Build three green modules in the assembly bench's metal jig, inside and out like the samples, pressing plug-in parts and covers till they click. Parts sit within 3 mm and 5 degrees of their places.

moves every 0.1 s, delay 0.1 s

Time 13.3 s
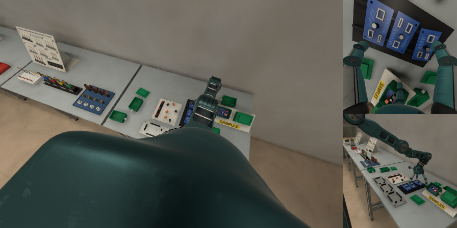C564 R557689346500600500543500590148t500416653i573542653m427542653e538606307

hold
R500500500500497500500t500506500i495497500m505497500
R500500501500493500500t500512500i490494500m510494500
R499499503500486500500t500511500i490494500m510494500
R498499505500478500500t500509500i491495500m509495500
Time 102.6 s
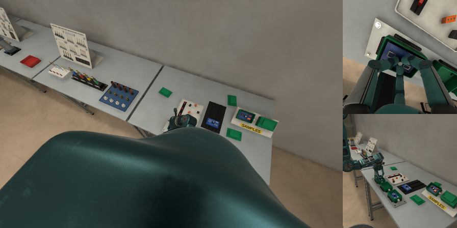C564 R510700315501600504590501457008t500488653i511506652m489506652e507644242

Ri489497495m511496495
Ri489497494m511496494
Ri489497494m511496494
Ri489497494m511496494
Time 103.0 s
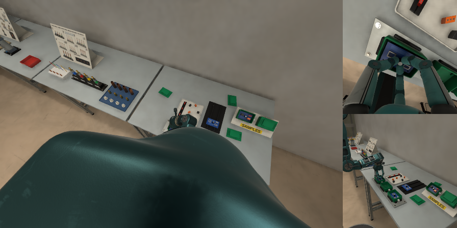C564 R510699315501600504590501457008t500488653i511506652m489506652e507644242

Ri489497495m511496495
Ri489497495m511496495
Ri489497495m511496495
Ri489497495m511496494
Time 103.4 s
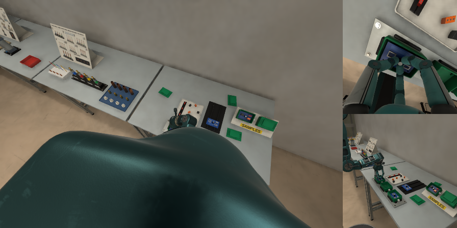C564 R510699315501600504590501457008t500488653i511507652m489506653e507644242

R500502501i489497495m511496494
R500504501499499501500i489497495m511496494
R500506501i489497495m511496495
R500507501i489497495m511497495
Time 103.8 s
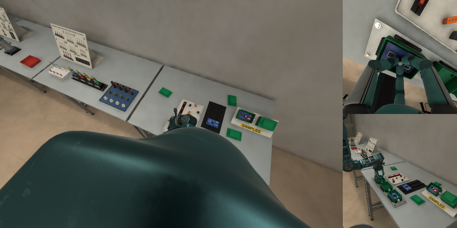C564 R510701316500600503591501458008t500488653i511507652m489506652e507644243

R500506501i489497495m511497495
R500504499i488497495m511497495
R500504499t500508496i487496494m512496494
Rt500509495i486495493m513496493
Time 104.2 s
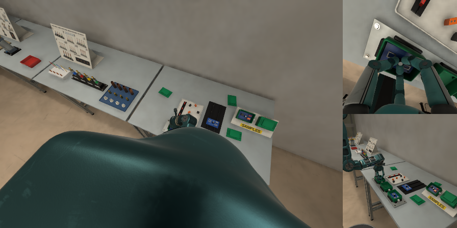C564 R510702317500600504591502458008t500489652i511507652m489506652e507644244

Rt500510495i484495492m514495493
Ri485495492m514495493
Rt500510495i485495492m514495493
R499501499i485495492m514495493
R499497498i485495492m514495493
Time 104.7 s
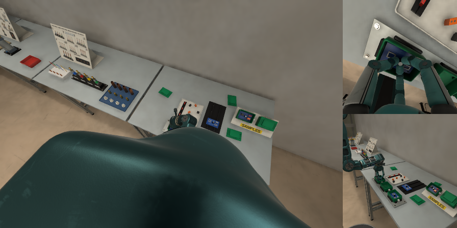C564 R510702316500600503591502458008t500489652i511506652m489506652e507644244

R499495498i485495493m514495493
R500493499i485495492m515495492
R500495499t500506497i489497495m511497495
Ri489497495m511497495
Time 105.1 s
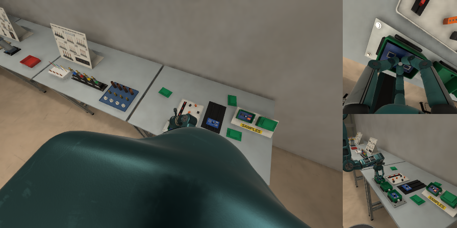C564 R510700316500600503591501458008t500489652i511506652m489506652e507644243

Ri489497495m511497495
Ri489497495m511497495
Ri489497495m511497495
Ri489497495m511497495
Ri489497495m511497495
Ri489497495m511497495
Ri489497495m511497495
Ri489497495m511497495
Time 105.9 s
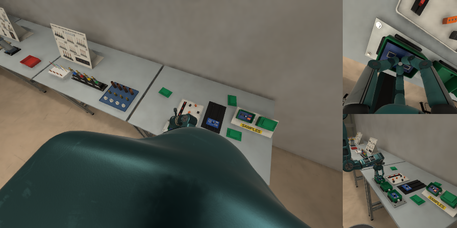C564 R510700316500600503591502458008t500488652i511507652m489506652e507644243

Ri489497495m511497495
Ri489497495m511497495
R500501501501500499500i489497495m511497495
R501503502501500498500i489497495m511497495
R501505501501501497500i489497495m511497495
R500506501i489497495m511497495
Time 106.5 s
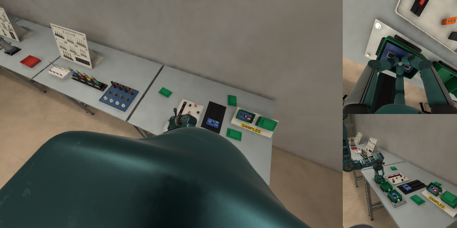C564 R510700316501600504591501458008t500488652i511507652m489506652e507644243

R500506500i489497495m511497495
R500504500i488497495m511497495
Rt500507497i488496494m511497495
Rt500509496i486495493m512496494
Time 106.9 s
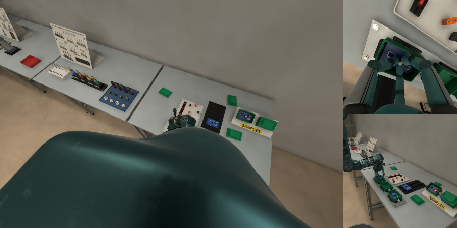C564 R511702316503600505590499457008t500488652i511507652m489506652e507644243

Rt500510495i485495492m514496493
Rt500511494i485495491m514495492
Ri485495491m514496492
R500502499i485495492m514496493
Rt500510495i485495492m514496493
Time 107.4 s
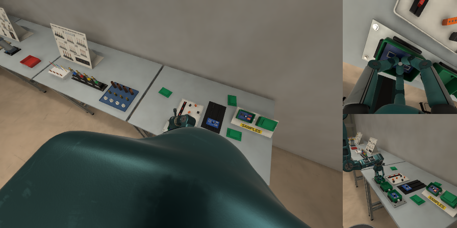C564 R510702316503600504590499457008t500489652i511506652m490506652e507644243

Ri485495492m514496493
Ri485495492m514496493
Ri485495492m514496493
Ri485495492m514496493
Rt500508496i488496494m511497495
Rt500503499i496499499m504499499
Rt500499500i501500500m499500500
Rt500499500i501501500m499501500
Rt500498499i502501499m498501499
Rt500498500m497502500
Rt500497500i502501500
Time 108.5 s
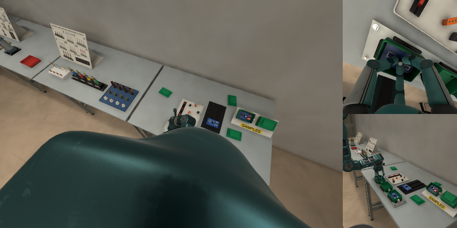C564 R511702316503600504590499457011t500487652i513507652m489506652e507644243

Rm496502500
Ri503502501m495503501
Rt500497501
Rm494503501
R499497498t500497501i503502501
R499492498t500496501m494504501
R499489498t500499501m494503502
